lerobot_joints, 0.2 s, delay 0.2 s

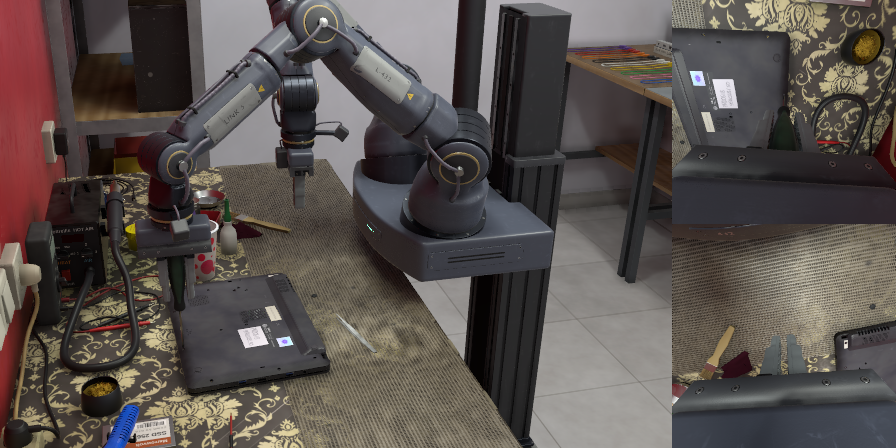R joints -2 41 40 126 -57 52 -90, 304 -37 122, 0 0 -100, 8 100 0, 8. L joints -19 55 -52 74 24 60 64, 566 305 128, 0 0 -100, 100 0 0, 26. Torso joints 498. Base. Camera 588 1452 747, -22 -89 -41, -97 23 1
{"right_j1.pos": -2.0, "right_j2.pos": 41.1, "right_j3.pos": 40.0, "right_j4.pos": 126.0, "right_j5.pos": -56.6, "right_j6.pos": 51.6, "right_j7.pos": -90.1, "right_grip.pos": 7, "left_j1.pos": -18.9, "left_j2.pos": 55.5, "left_j3.pos": -52.0, "left_j4.pos": 74.5, "left_j5.pos": 24.5, "left_j6.pos": 59.9, "left_j7.pos": 63.6, "left_grip.pos": 24, "t1.pos": 497.8, "forward.pos": 0.0, "left.pos": 0.0, "turn_left.pos": 0.0}

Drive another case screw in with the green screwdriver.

{"right_j1.pos": -2.0, "right_j2.pos": 41.1, "right_j3.pos": 40.0, "right_j4.pos": 126.0, "right_j5.pos": -56.6, "right_j6.pos": 51.6, "right_j7.pos": -90.0, "right_grip.pos": 8, "left_j1.pos": -19.0, "left_j2.pos": 55.2, "left_j3.pos": -52.1, "left_j4.pos": 74.4, "left_j5.pos": 24.3, "left_j6.pos": 60.2, "left_j7.pos": 63.6, "left_grip.pos": 0, "t1.pos": 497.8, "forward.pos": -0.1, "left.pos": 0.0, "turn_left.pos": 0.0}
